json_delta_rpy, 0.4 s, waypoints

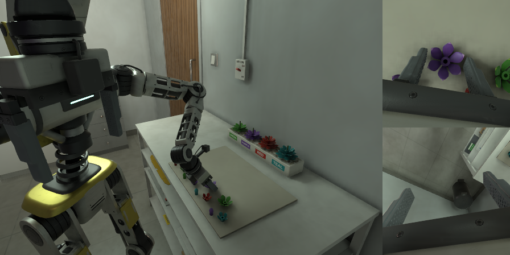R 349 -203 450, 0 0 -100, 0 100 0, 110. L 375 261 32, 35 42 -84, 77 -64 0, 59. Base. Camera 583 -373 583, -37 83 -41, 92 38 -5

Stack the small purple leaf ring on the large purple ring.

{"left": {"grip": 0.41}, "base": {"forward": 0.1, "left": -0.1, "turn_left": 0.0}}
